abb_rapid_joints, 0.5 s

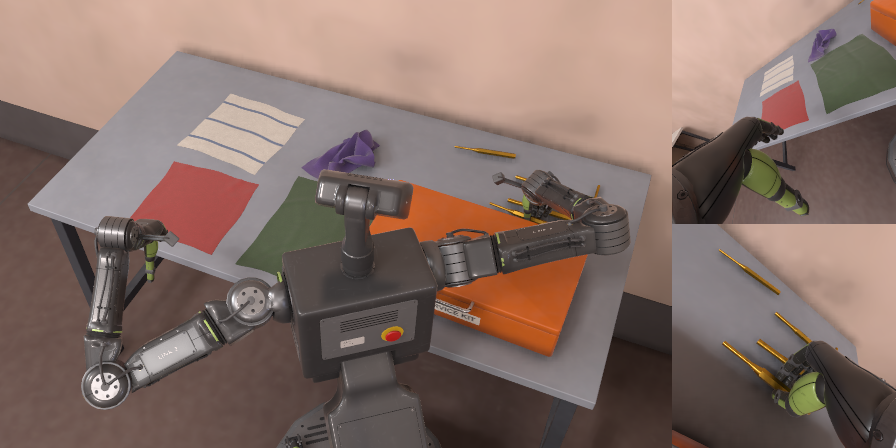R joints 43 108 -67 112 60 -44 65, 339 -563 30, -4 4 -100, 79 -62 -6, 10, tips 16 33 124, 21 58 125, 5 57 125, -12 55 122, -28 54 109. L joints 120 111 -80 129 106 -89 2, 269 400 233, 0 0 -100, -94 35 0, 96, tips 15 12 123, 21 -106 124, 4 -106 125, -13 -107 122, -28 -104 102. Torso joints 337. Base. Camera -917 248 1562, 66 -15 -74, -24 -97 -2
T_ROB_R: MoveAbsJ [42.6,107.7,-67.1,112.2,59.9,-43.8,65.3], vmax, fine, tool0;
T_ROB_R: g_MoveTo 10.3;
T_ROB_R: Set_thumb [15.6,32.5,124.2];
T_ROB_R: Set_index [20.6,58.3,125.4];
T_ROB_R: Set_middle [4.6,57.4,125.2];
T_ROB_R: Set_ring [-12.0,55.3,121.5];
T_ROB_R: Set_little [-27.9,54.4,109.4];
T_ROB_L: MoveAbsJ [120.4,111.0,-80.1,128.8,106.2,-89.5,1.5], vmax, fine, tool0;
T_ROB_L: g_MoveTo 96.0;
T_ROB_L: Set_thumb [15.1,12.0,123.1];
T_ROB_L: Set_index [21.1,-105.7,124.2];
T_ROB_L: Set_middle [4.0,-106.2,125.3];
T_ROB_L: Set_ring [-12.6,-106.9,121.5];
T_ROB_L: Set_little [-28.1,-104.4,102.2];
Set_torso [337.1];
Set_base [0.0,0.0,0.0];

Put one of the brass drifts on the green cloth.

T_ROB_R: MoveAbsJ [43.3,109.1,-64.1,112.5,64.1,-46.0,62.0], vmax, fine, tool0;
T_ROB_R: g_MoveTo 0.0;
T_ROB_R: Set_thumb [16.9,53.9,116.5];
T_ROB_R: Set_index [20.1,46.9,121.2];
T_ROB_R: Set_middle [4.8,50.7,122.3];
T_ROB_R: Set_ring [-11.8,53.1,120.7];
T_ROB_R: Set_little [-27.7,55.2,109.4];
Set_base [0.1,0.3,0.0];
